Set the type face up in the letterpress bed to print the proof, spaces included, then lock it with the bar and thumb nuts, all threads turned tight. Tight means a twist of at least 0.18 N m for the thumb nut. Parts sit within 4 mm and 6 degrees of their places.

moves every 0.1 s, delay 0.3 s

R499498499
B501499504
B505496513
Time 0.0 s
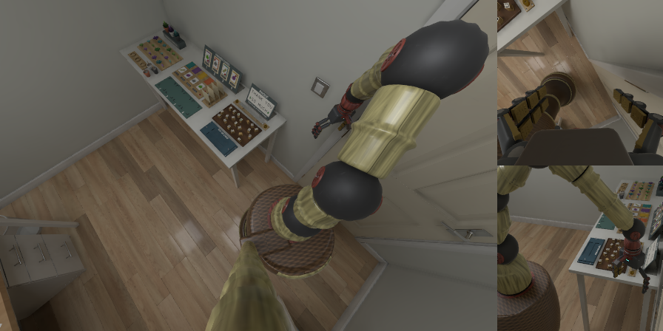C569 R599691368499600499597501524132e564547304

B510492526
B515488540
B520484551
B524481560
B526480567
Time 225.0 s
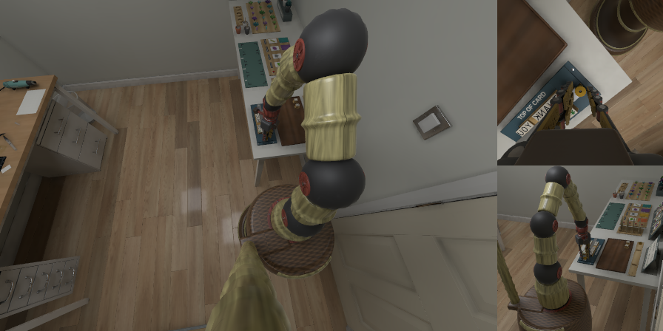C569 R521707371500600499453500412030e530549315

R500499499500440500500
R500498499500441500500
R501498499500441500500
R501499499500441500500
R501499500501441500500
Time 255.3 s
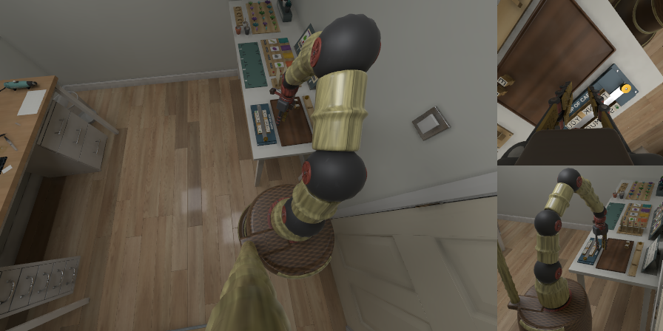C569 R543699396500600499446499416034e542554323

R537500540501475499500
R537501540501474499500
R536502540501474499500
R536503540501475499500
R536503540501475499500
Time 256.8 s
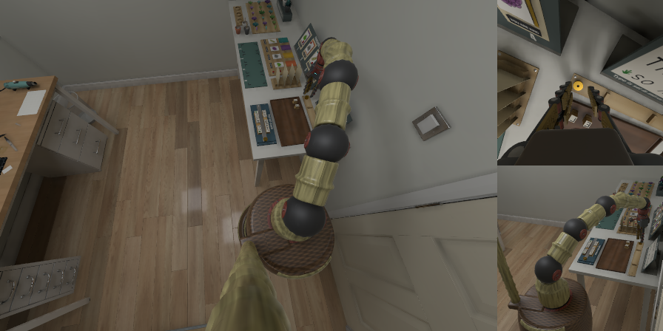C569 R592706452500600499559499419034e567599356

hold
hold
hold
hold
R499497498
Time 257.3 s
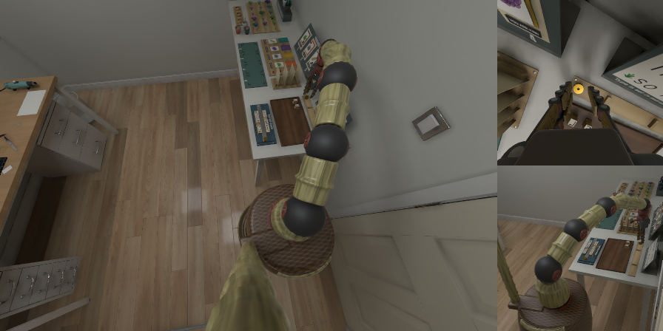C569 R593708452500600500560500420034e567600356

R498497498
R498497498
hold
R499497498
hold
R499498498
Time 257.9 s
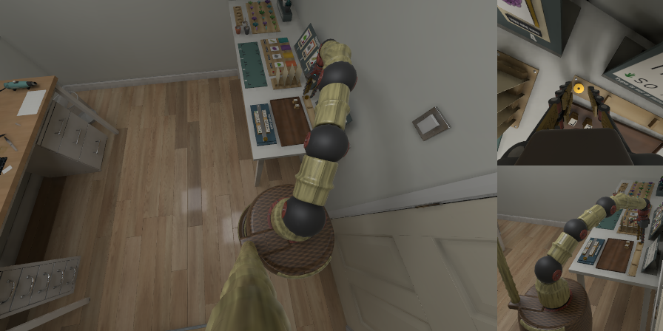C569 R592708452501600500560500420034e567600356

R498501499
R498505499
R497507499
R497508499
R498507499
R499506499
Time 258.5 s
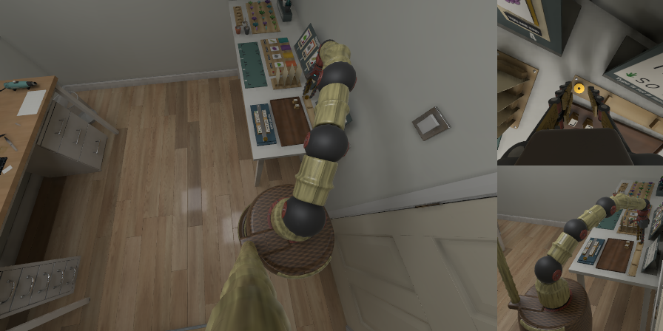C569 R592709452501600500560500420034e567601357

R499502499
hold
hold
hold
R500498498500500500484
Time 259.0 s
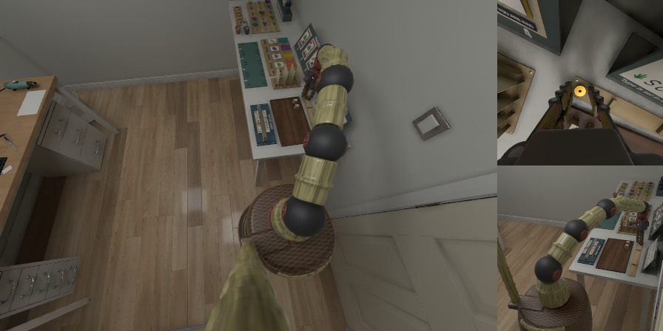C569 R591713452500600500560499420034e566603357

hold
hold
hold
hold
hold
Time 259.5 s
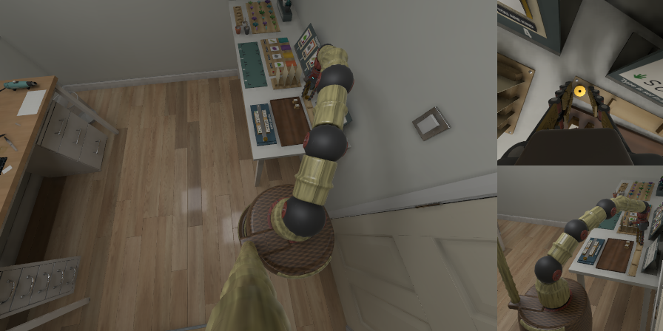C569 R591713452500600500560499420034e567603357

hold
R499498499500500500491
R499497499
R499490498
R498481498501499500500
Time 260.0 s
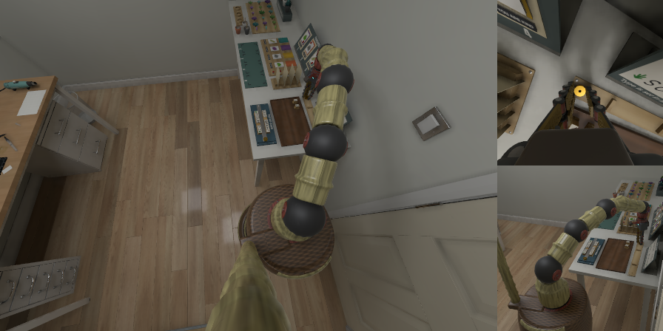C569 R592713452500600500560499420023e567603357

R493475497501491500500
R487477494500482500500
R480483493499473500500
R474491492499466500500
R472496491499463500500
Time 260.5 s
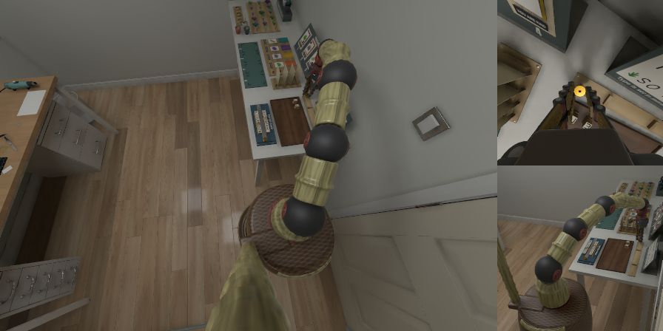C569 R590706452500600501567500426023e566599356

R473496490500462500500
R473495490500462500500
R474495490500462500500
R473496491500462500500
R473496492500463500500
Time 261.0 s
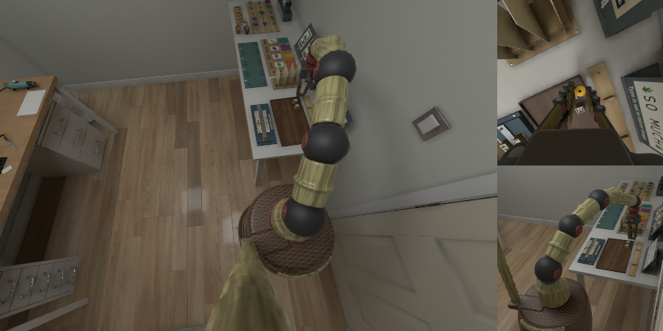C569 R576703448500600500598500483023e559590353

R473497491500463500500
R473497490500462500500
R473496491500462500500
R472497491499462500500
R473498491500462500500
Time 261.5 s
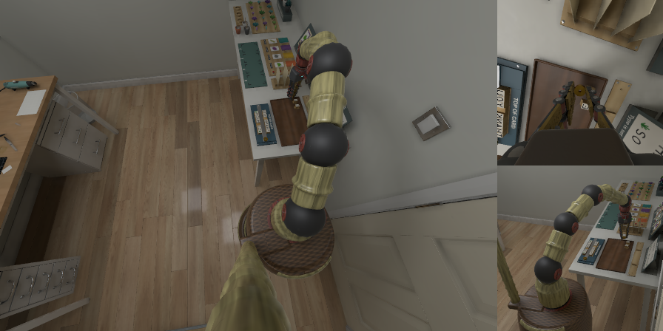C569 R562702443500600501586500552023e552583350

R473499491500462500500
R473498491500463500500
R473499490500463500500
R473498491500462500500
R473498491500462500500
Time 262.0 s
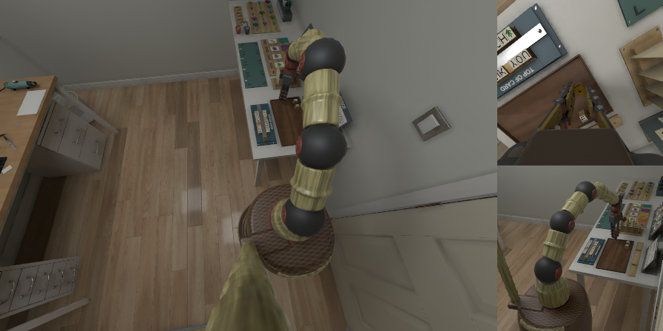C569 R548702439500600500530500595023e545578348

R473500491500462500500
R473500491500462500500
R474500491500463500500
R473500491500463500500
R473500491500462500500
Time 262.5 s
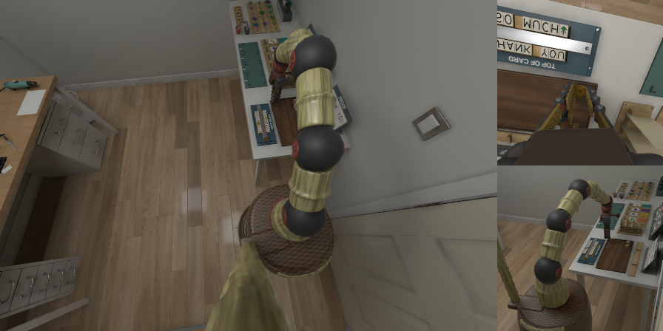C569 R533702435500600500459500591023e538575346

R474500491500462500500
R477500492500466500500
R480501493500471501500
R484501494500477501500
R490502496500484500500
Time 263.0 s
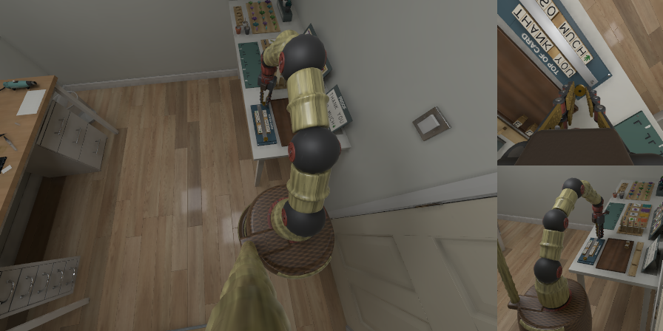C569 R519703430500600500410500543023e530574344

R496501497500492500500
R499500498
hold
hold
hold
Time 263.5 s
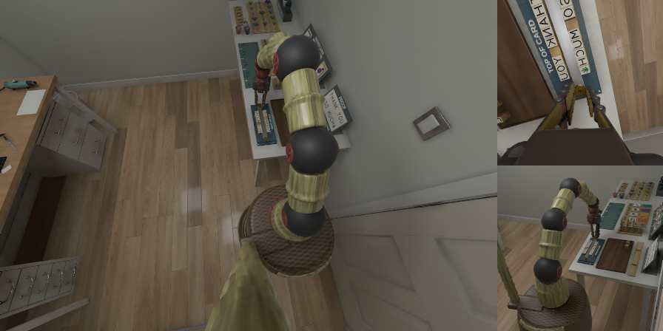C569 R513705428500600500401500513023e527574343

hold
R502498500
hold
R501499499
hold
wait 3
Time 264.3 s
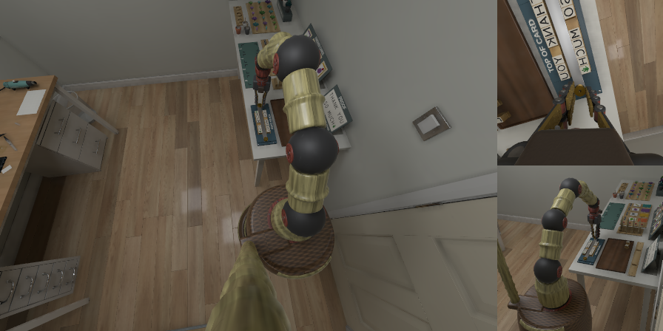C569 R513705429500600500401500513023e527574343

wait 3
R502499505500497500500
R502500511500495500500
R502501509500496500500
R501501504
R501501500501500500500
R501501499
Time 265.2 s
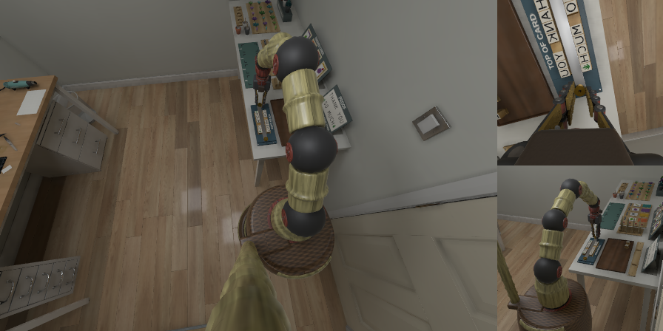C569 R513705431500600499400500509023e527576345

R501502499
R500504499
hold
hold
R500499497500501500500
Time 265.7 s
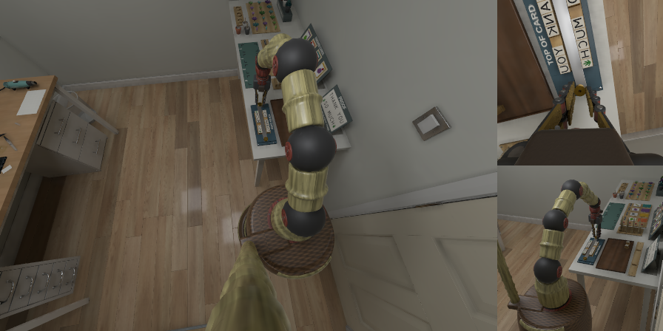C569 R513707433500600500400500508023e527577346

R500494494500502500500
R499493490500503500500
R499492489500504500500
R500495491500503500500
R500497497
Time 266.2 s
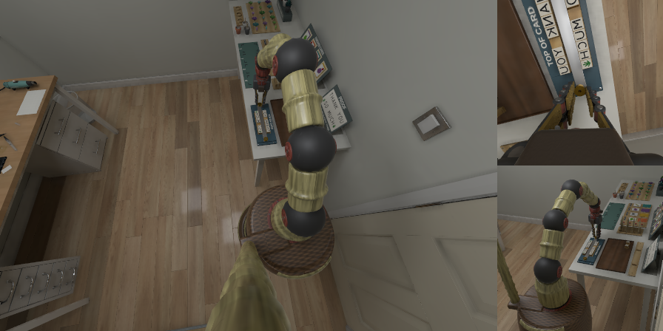C569 R513706431500600500400500509023e527577345

hold
hold
hold
hold
hold
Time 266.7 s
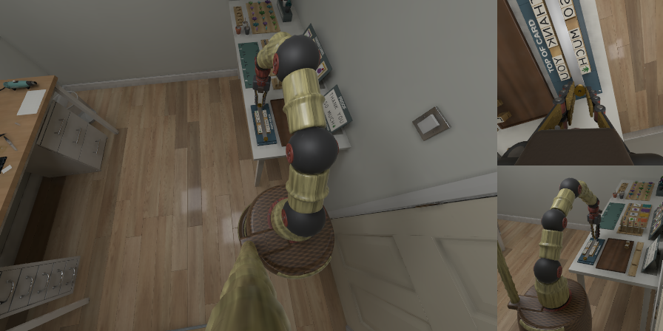C569 R513705429500600500401500513023e527574343

hold
hold
R501500505500497500500
R502501510500494500500
R502501509
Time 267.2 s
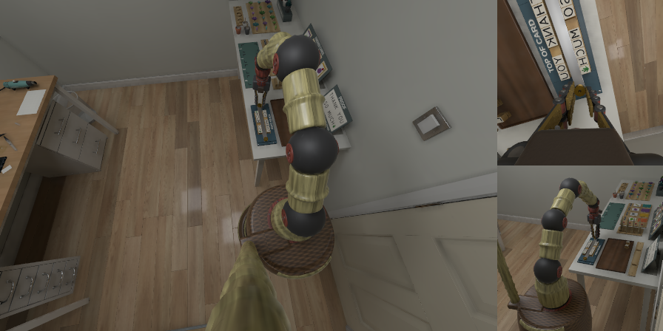C569 R513705429500600500401500513023e527574343

R502501505
R501501501
R501502499
R500502498
R500504498
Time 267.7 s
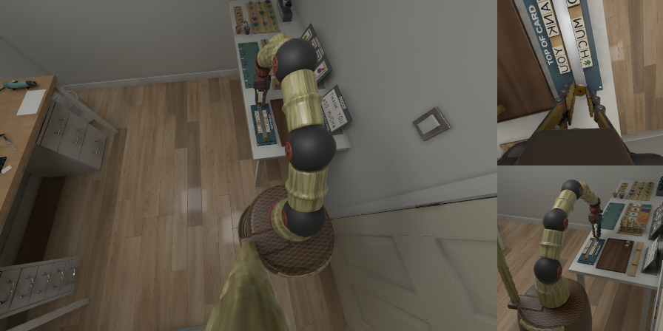C569 R513706432500600499400500508023e527577345

hold
hold
R500500498
R500497498
R499495498
R498495498
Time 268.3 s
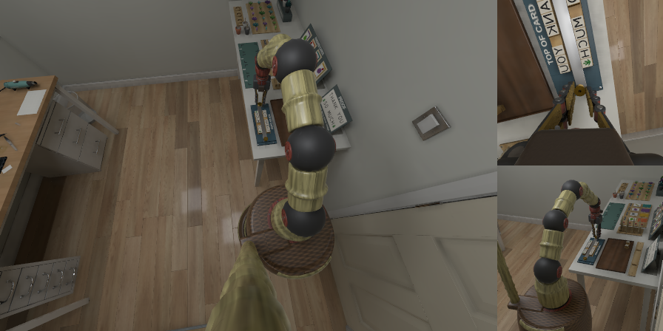C569 R513707433500600500400500508023e527578347

R498496498
R499498499
R500500499
R501501499
R501501499
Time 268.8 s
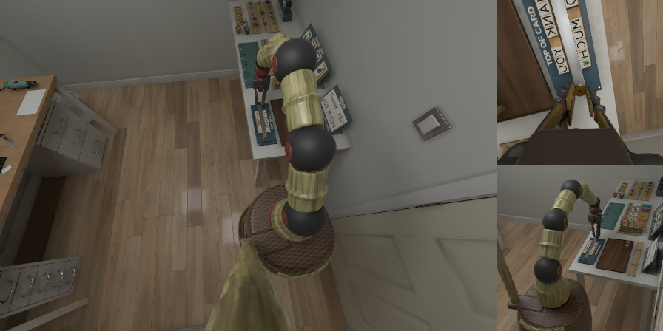C569 R513706432500600500400500508023e527577345

R500502499
R500502499
R500502499
R501500499
hold
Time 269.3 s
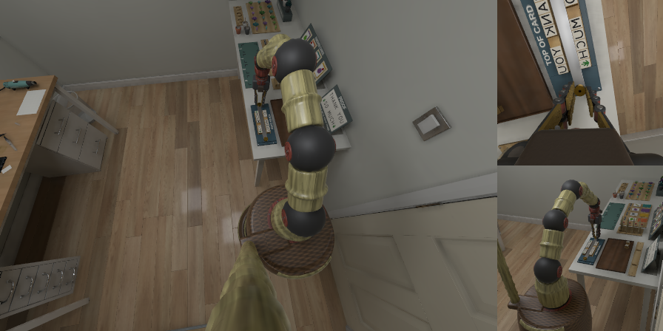C569 R512707432500600500400500508023e526578346

hold
R501500499500525500500
R501500499500550501500
R501500498500558501500
R501500498500559500500
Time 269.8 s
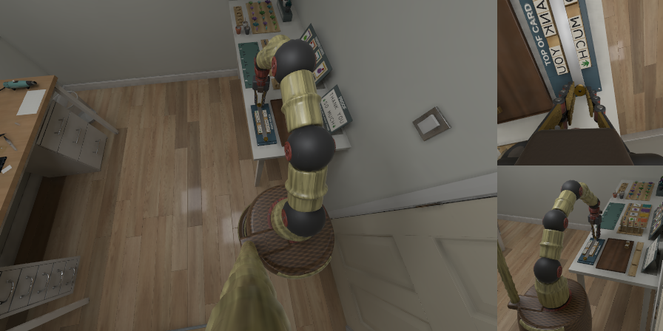C569 R512708432500600500401500513023e526578346

R501500498500560500500
R501500498500560501500
R501500498500560501500
R500499498500560501500
R500499498500560500500
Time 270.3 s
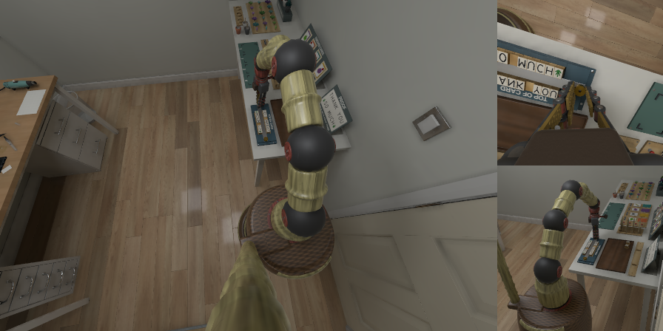C569 R513708432500600500466500594023e526578346

R500499498500560500500
R500499498500559501500
R500499498500559501500
R500499499500560501500
R500499499500560501500
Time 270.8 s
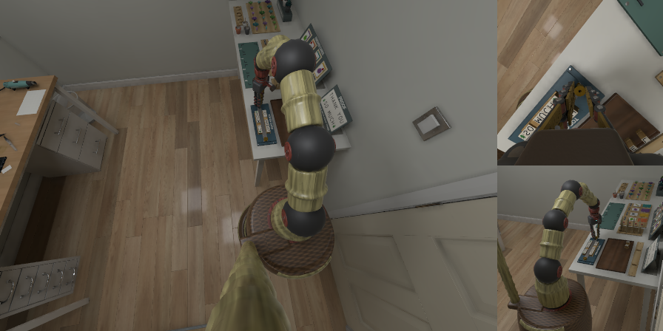C569 R513708432501600500570500571023e526578346

R500499499501559501500
R500499499501559501500
R500499499500559501500
R500499499500559501500
R500499500500560501500
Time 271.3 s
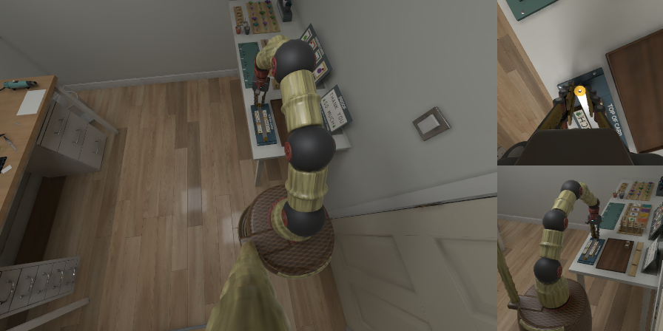C569 R512708432501600500595500468023e526578346

R500499500500560501500
R500499500501559500500
R500499500501559500500
R501499500501559501500
R501499499501559501500
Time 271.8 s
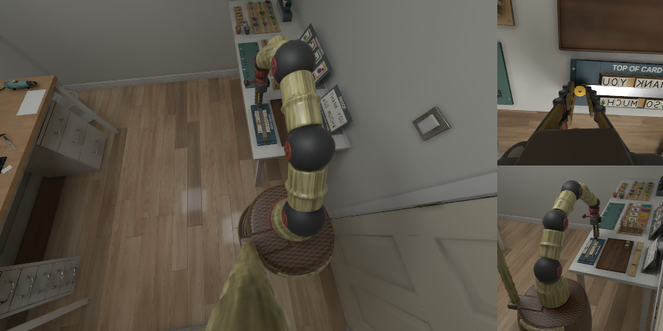C569 R512708432500600499512499401023e526579346

R501498499500560500500
R501498499500556500500
R501498499500534500500
R501498499500512500500
hold
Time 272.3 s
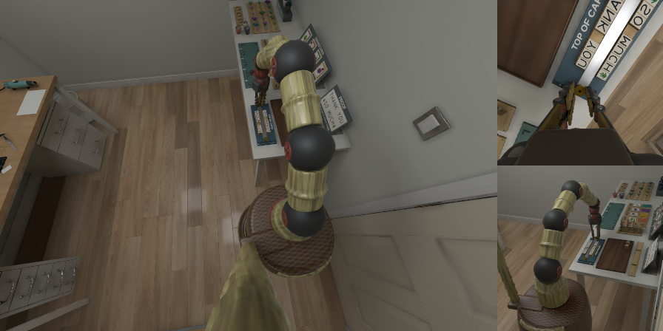C569 R512708432500600499416500446023e526579346

hold
R501498499500500500510
R501498499500500500507
hold
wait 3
R500499499500496500500
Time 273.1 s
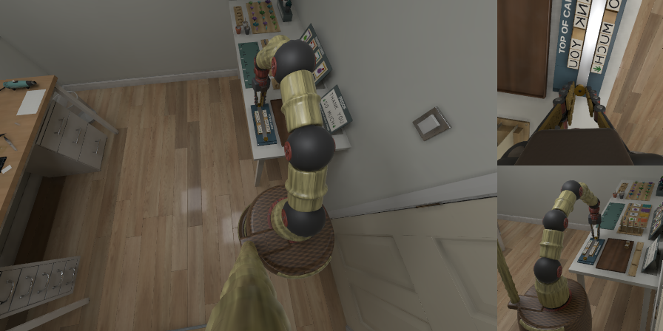C569 R512708432500600499407500464023e526578346

R500499499500475500500
R500498499500453500500
R500498499500443500500
R500498498500441500500
R501498498500440500500
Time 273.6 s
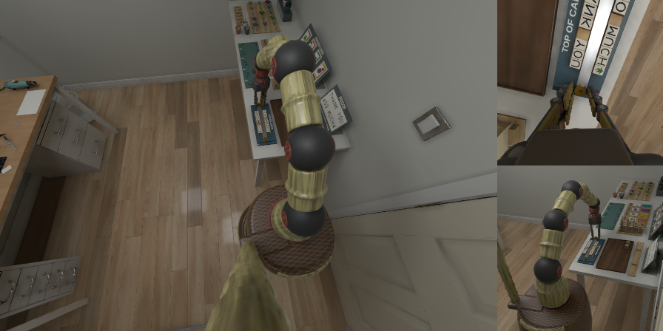C569 R512708432500600499414500450030e526579346

R501498499500440500500
R501498499500441500500
R500499499500441500500
R500499499500441500500
R501498499500441500500
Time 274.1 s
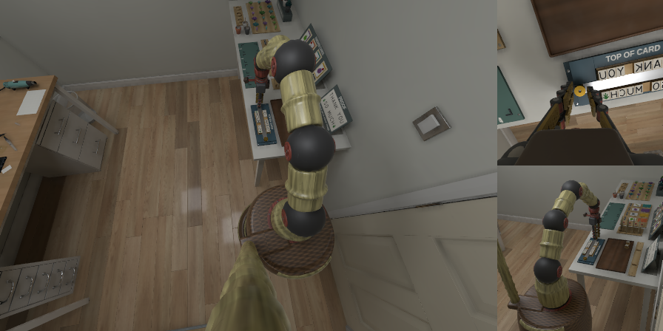C569 R512708432500600499507499400030e526578346

R501498499500441500500
R501498499501441500500
R501498499501440499500
R501498499500440499500
R500498499499441499500
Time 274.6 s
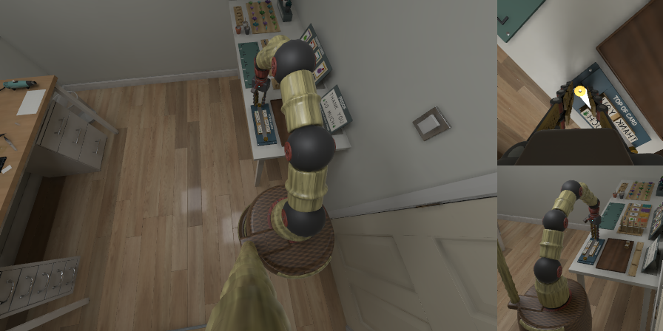C569 R512708432500600500593500462030e526578346

R501498500500441500500
R501498500500441500500
R501498499500441500500
R500498499500441500500
R500498499500441500500
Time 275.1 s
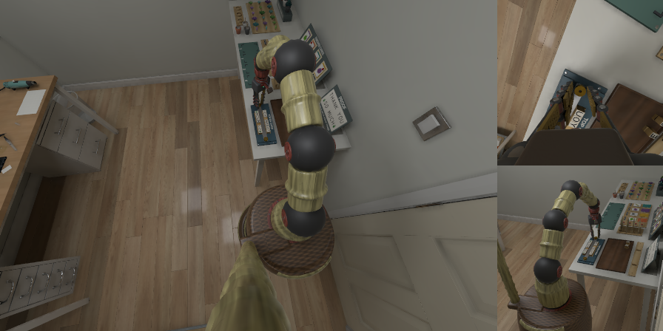C569 R513708432500600500574500567030e526578346

R500499499501440499500
R500499499501440499500
R500498498500441500500
R500498499500441500500
R501498499500441500500
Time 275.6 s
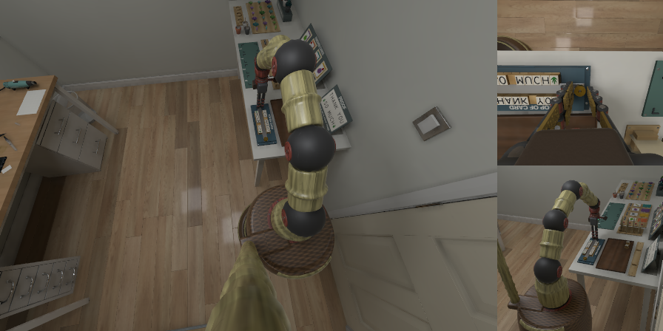C569 R512708432500600500471500596030e526578346

R501498499500445499500
R500498499500466500500
R500498499500488500500
hold
hold
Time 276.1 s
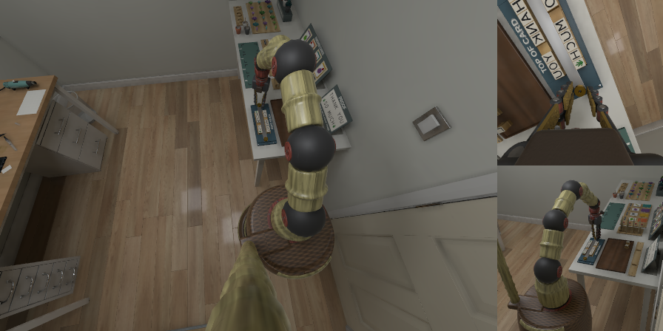C569 R512708432500600500402500518030e526578346

R500499499500500500488
hold
hold
hold
hold
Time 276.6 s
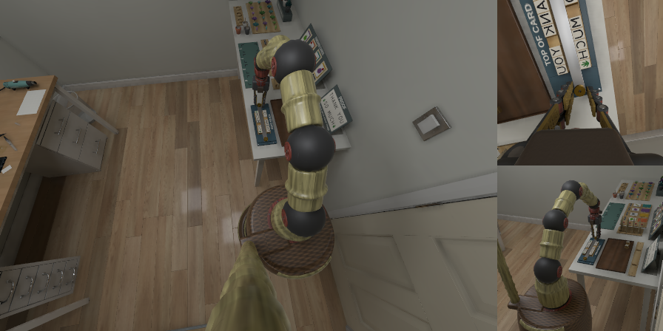C569 R512708432500600500400500507030e526578346

hold
R501498499500504500500
R501498499500525500491
R501498499500547501500
R501498499501557501500
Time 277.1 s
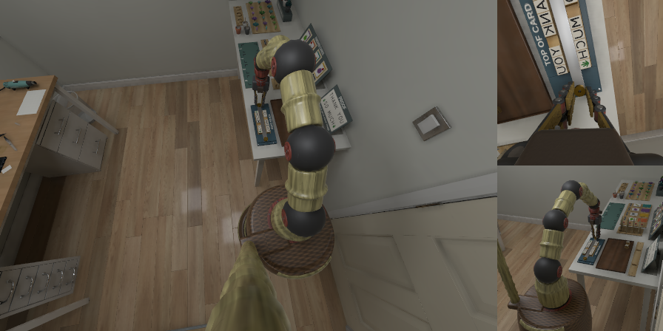C569 R512708432500600500400500508023e526578346

R501498499500559500500
R501498499500560500500
R501498499500560501500
R501498499500559501500
R501498499500559500500
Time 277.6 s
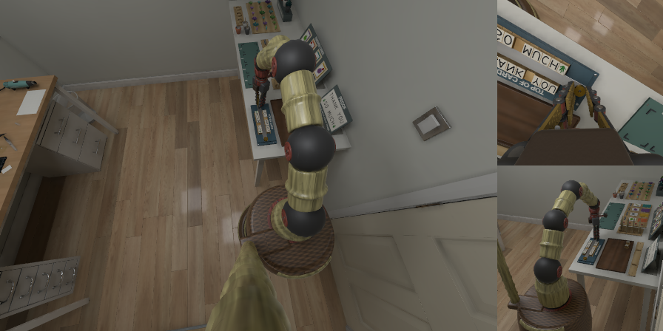C569 R512708432500600500446500584023e526578346

R500498498500559500500
R500498498500560501500
R500498498500560501500
R500498498500559501500
R500498499500559501500
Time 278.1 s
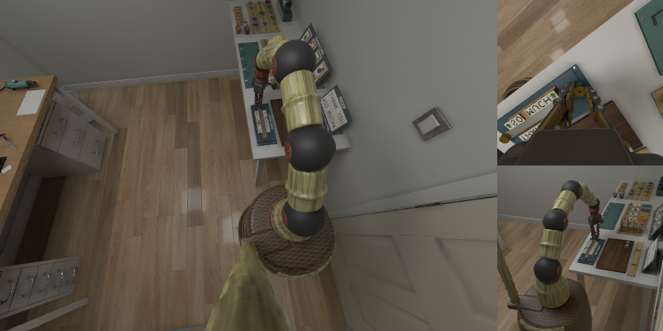C569 R513708432500600500552500585023e526578346

R500498499500559501500
R500498499500559501500
R500498499500560501500
R500498499501560501500
R500498499501559501500
